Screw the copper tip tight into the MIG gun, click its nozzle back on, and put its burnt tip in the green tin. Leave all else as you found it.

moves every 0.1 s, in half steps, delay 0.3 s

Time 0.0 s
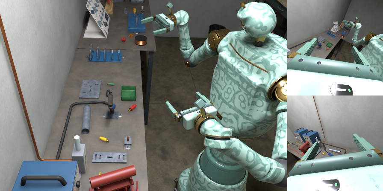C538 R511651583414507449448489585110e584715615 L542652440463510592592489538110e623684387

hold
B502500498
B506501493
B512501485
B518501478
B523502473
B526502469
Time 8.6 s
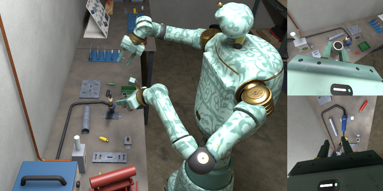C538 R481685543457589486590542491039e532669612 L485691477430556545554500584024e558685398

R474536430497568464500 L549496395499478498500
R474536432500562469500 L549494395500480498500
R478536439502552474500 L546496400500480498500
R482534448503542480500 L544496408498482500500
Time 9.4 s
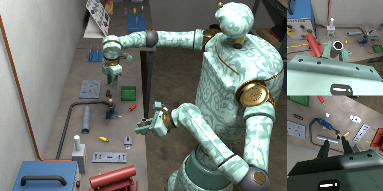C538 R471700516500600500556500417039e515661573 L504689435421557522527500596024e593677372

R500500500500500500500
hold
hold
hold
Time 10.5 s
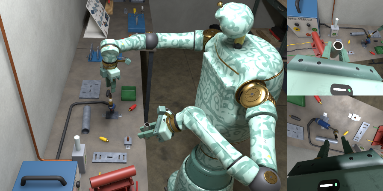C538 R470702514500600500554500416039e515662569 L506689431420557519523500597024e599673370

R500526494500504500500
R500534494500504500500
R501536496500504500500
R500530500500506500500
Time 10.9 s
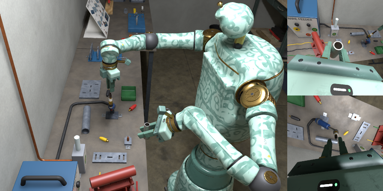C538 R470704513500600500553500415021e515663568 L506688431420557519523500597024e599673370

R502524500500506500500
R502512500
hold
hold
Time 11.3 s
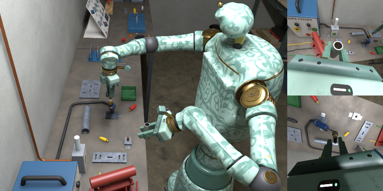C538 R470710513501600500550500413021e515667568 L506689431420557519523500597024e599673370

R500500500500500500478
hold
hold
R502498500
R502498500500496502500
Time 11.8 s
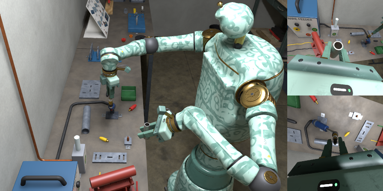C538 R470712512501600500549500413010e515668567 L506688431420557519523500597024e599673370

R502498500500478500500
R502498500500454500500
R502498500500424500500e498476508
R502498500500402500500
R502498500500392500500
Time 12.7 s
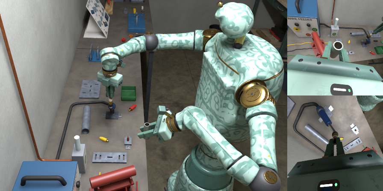C538 R470712512500600500594500467009e515663569 L506689431420557519523500597024e599673370

R502498500500390500500
R502498500500392500500
R502498500500392500500
R502498500500390500500
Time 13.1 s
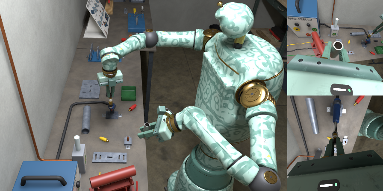C538 R470712512500600500590500544009e514659570 L506689431420557519523500597024e599673370

R502498500500392500500
R503498503500392500500
R503498503500392500500
R503498503500392500500
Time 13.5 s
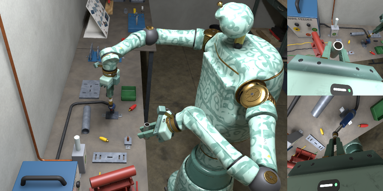C538 R470712512500600500530500595009e514656570 L506689431420557519523500597024e599673370

R501498502500392500500 L504498501
R501498502502392500500
R501498502502392500500e500492498
R501498502500390500500
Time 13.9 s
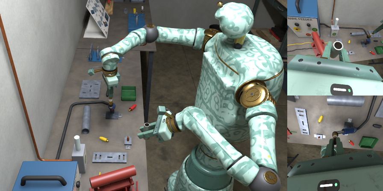C538 R470712512500600500453500588009e515652570 L506689431420557519523500597024e599673370

R501498502500390500500
R501498502502392500500
R501498504502392500500
R501498504500392500500
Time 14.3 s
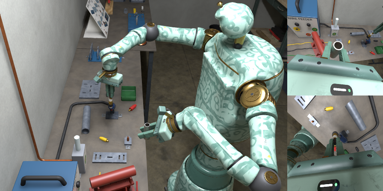C538 R470712512500600499404500527009e515650570 L506689431420557519523500597024e599673370

R501498504500392500500
R501498504502392500500
R501498502502398500500
R501498502500436500500
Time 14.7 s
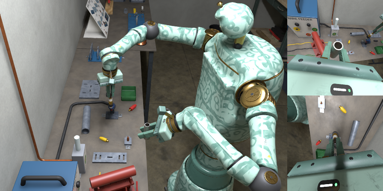C538 R470712512500600499413500450009e515648569 L506689431420557519523500597024e599673370

R501498502500476500500
hold
hold
R501498502500546500510
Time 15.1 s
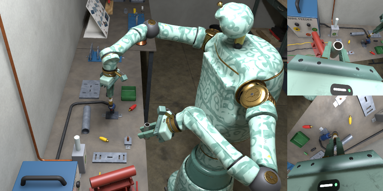C538 R470712512500600500463500407009e515646569 L506689431420557519523500597024e599673370

R501498502500590500500
R500498502500608500500
R500498500500610500500e499516504
R500500500500610500500
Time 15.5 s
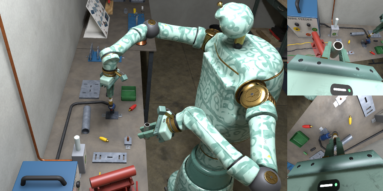C538 R470712512500600500454500411018e515646569 L506689431420557519523500597024e599673370

R502500500500610500500
R502498500500610500500
R502498500500610500500
R500498500500608500500
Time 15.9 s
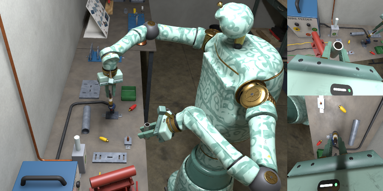C538 R470711513500600500404500471019e515649570 L506689431420557519523500597024e599673370

R500500500502608500500
R502500500500610500500
R502500500500610500500
R502498500500608500500
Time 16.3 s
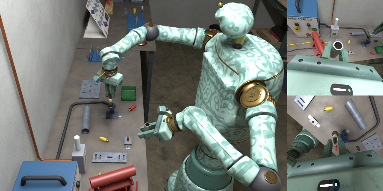C538 R470711513500600500413500549019e515651570 L506688431420557519523500597024e599673370

R500500500500608500500e500518500
R500500500500610500500
R502500500502610500500
R502498500502608500500
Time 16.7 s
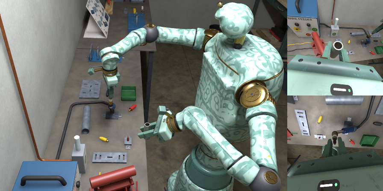C538 R470711513500600500475500597019e514653570 L506689431420557519523500597024e599673370

R502498500500608500500
R500500500500610500500
R502500500500610500500
R502498500500610500500e500522498
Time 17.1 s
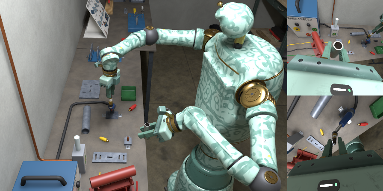C538 R470711513500600500553500585019e514656570 L506689431420557519523500597024e599673370

R502500500500610500500
R500500500500610500500
R500500500502608500500
R502500500500608500500
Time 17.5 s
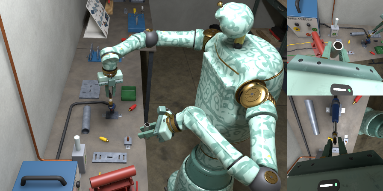C538 R470711513500600500598500521019e515660570 L506689431420557519523500597024e599673370

R502500500500602500500
R502498500500564500500
R502498500500524500500
hold
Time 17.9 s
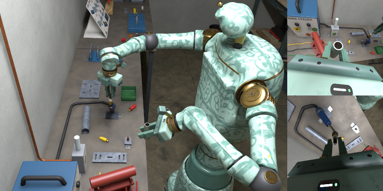C538 R470711512500600500583500444019e515664569 L506689431420557519523500597024e599673370

hold
R500500500500454500481
R500500500500410500500
R500498500500392500500
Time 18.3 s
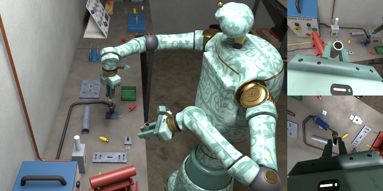C538 R470711513500600500563500422019e515665569 L506689431420557519523500597024e599673370

R502498500500390500500
R502498500500390500500
R502498500500392500500
R502498500500390500500
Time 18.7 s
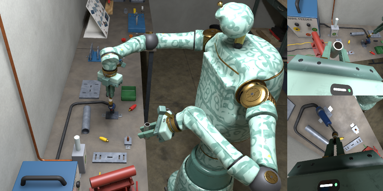C538 R470711513500600500593500464009e515662569 L506688431420557519523500597024e599673370

R502498500500390500500
R502498500500390500500e500490502
R502498500500390500500
R504498501500392500500
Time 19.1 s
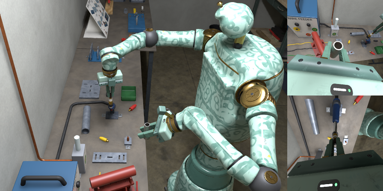C538 R470711513500600500591500542009e514658570 L506689431420557519523500597024e599673370

R504498501500392500500
R504498501500390500500
R504498501500390500500
R503498503500390500500
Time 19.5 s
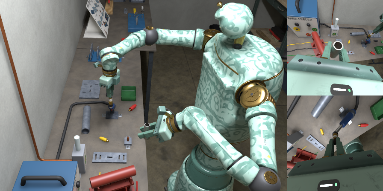C538 R469711512500600500532500595009e514656570 L506689431420557519523500597024e599673370

R503498503500390500500
R503498503502390500500
R503498503502392500500
R503498503500392500500
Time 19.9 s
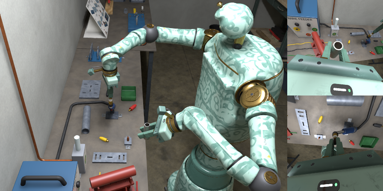C538 R469711512500600500454500589009e514653570 L506689431420557519523500597024e599673370

R501498502500390498500
R501498502500390500500
R501498502500390500500
R501496502502392500500
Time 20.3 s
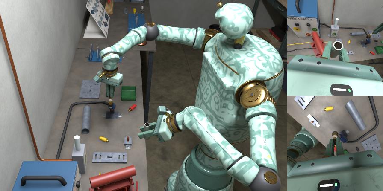C538 R470711512499600500407500538008e515650570 L506689431420557519523500597024e599673370

R501496502502392500500
R501496502500390500500
R501496502500398500500
R501498502500436500500
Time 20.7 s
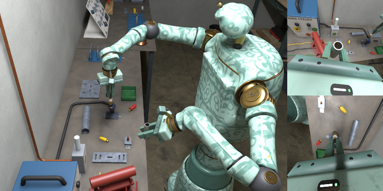C538 R470711512500600500413500451008e515647569 L506689431420557519523500597024e599673370

R501498502500476500500
hold
hold
R501498502500546500511e499512504
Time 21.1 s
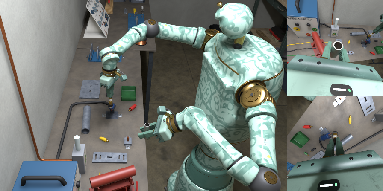C538 R470711512500600500463500407008e515646569 L506689431420557519523500597024e599673370

R501498502500590500500
R501498502500608500500
R502498500500610500500
R500498498500610500500
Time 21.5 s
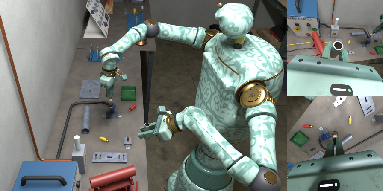C538 R470711512500600500454500411019e515647569 L506689431420557519523500597024e599673370

R500500500500608500500
R502500500500610500500
R502500500502610500500
R500498500502608500500
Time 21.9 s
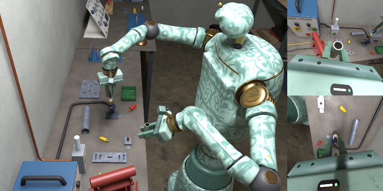C538 R470711513500600500404500471019e515649570 L506689431420557519523500597024e599673370

R500498500500608500500
R502500500500610502500
R502500500500610500500
R502498500500608500500e500518502
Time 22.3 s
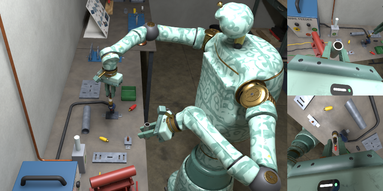C538 R470711513500600500413500549019e515650569 L506689431420557519523500597024e599673370

R500498500500608500500
R502500500500610500500
R502498500500610500500
R502500500502608500500
